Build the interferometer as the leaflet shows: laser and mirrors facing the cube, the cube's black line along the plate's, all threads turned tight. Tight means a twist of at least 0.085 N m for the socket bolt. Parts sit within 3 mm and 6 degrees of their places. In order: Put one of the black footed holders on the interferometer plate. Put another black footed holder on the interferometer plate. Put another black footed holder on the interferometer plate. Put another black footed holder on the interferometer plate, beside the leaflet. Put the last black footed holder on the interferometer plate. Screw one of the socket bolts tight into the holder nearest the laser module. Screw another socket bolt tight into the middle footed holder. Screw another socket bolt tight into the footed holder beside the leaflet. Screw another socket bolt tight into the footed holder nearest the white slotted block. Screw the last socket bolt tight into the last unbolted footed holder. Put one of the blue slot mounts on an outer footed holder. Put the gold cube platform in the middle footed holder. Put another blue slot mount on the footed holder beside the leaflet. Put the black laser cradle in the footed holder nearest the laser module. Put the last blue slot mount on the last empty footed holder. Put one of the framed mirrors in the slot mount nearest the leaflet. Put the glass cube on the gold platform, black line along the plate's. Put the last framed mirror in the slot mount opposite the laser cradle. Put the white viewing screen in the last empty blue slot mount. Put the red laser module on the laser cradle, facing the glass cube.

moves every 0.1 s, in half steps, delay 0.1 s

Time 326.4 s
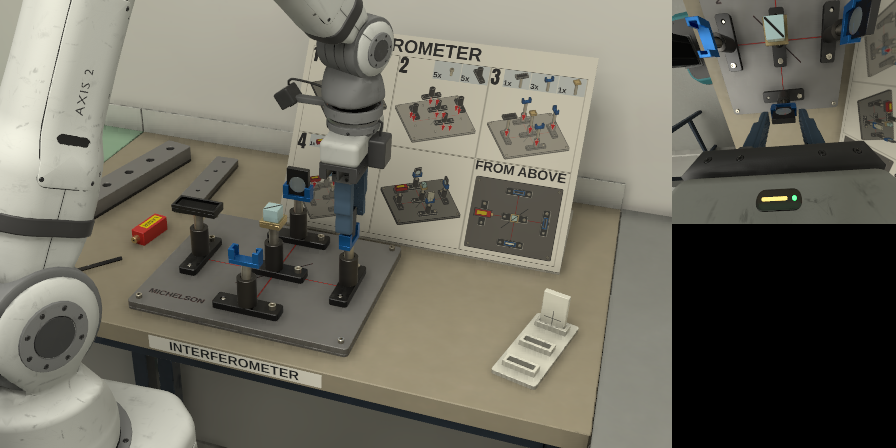C530 R507639492499600500532500595042e459523439

R501468499500498500500
R513478496500492500500
R529490490500484500503
R557504482500468500500
R584514476500452500500
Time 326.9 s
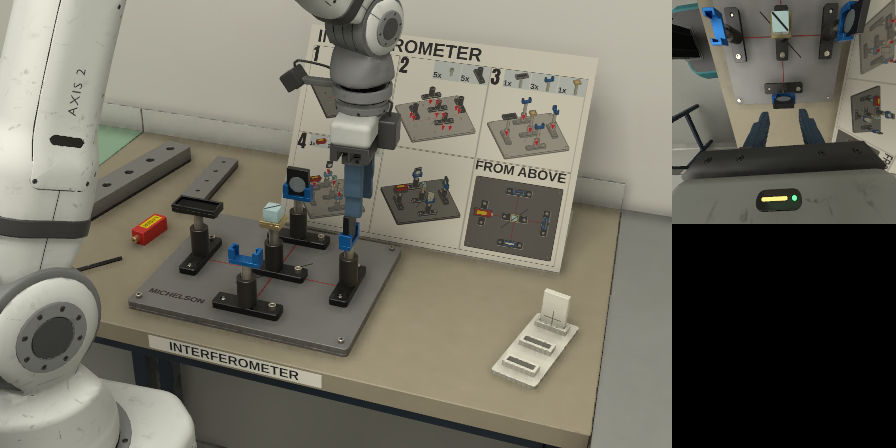C530 R511633491500600500525500597042e457522436

R607522469500438500500
R619528464499430499500
R622532461499428499500
R623536462499428499500
R623536462501426499500
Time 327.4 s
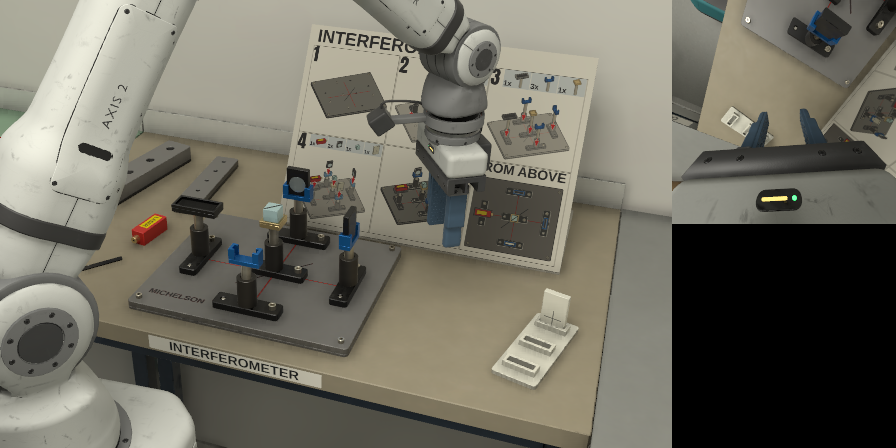C530 R538640483499600500469500595045e473529439

R623536462501428499500
R613536463500432497500
R599534468499440499500
R573528479499456499500
R546522488500472497500
